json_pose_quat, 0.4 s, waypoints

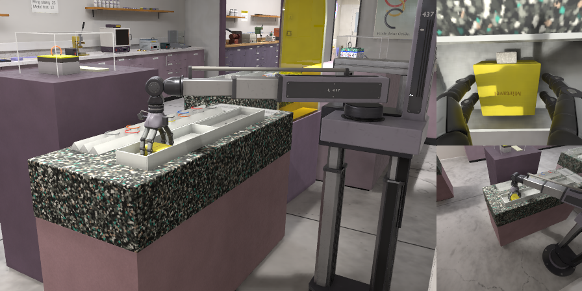R 462 -677 883, 0 0 -100, -100 0 0, 113, tips 18 -65 147, 18 64 147, -18 65 147, -18 -64 147. Camera 1700 317 1362, -83 -48 -28, -51 86 1
{"arm": {"position": [0.462, -0.677, 0.883], "rotation": [0.002, -0.707, 0.707, 0.000], "gripper": 0.113, "thumb": [0.018, -0.065, 0.147], "index": [0.018, 0.064, 0.147], "middle": [-0.018, 0.065, 0.147], "ring": [-0.018, -0.064, 0.147]}}

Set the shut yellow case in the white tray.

{"arm": {"position": [0.462, -0.677, 0.899], "rotation": [0.000, -0.710, 0.704, -0.001], "gripper": 0.114, "thumb": [0.018, -0.065, 0.146], "index": [0.018, 0.065, 0.147]}}
